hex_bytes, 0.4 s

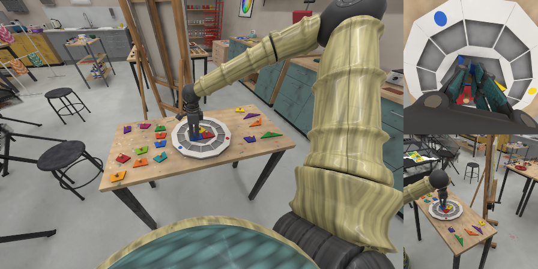R -41 500 548, 1 100 0, -8 0 100, 13. Base. Head -21 43. Camera 1349, 0 68 73, 100 0 0

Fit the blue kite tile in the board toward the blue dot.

7FE8058057F3800800C8C800800800800800
